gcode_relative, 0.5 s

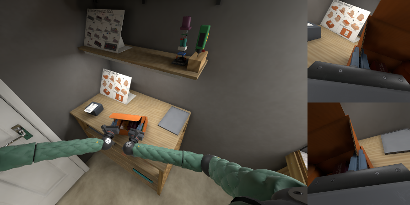R 722 -6 118, 90 -44 -4, -44 -89 -10, 2. L 797 197 119, 97 -23 -3, -23 -97 10, 2. Base. Camera 147 -10 852, 74 -12 -66, -16 -99 0

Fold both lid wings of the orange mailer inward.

T1 G91 G1 X-0.5 Y-0.5 Z0.0 A0.0 B0.0 C0.0 S18.3
T2 G91 G1 X0.0 Y0.0 Z0.0 A0.0 B0.0 C0.0 S0.0
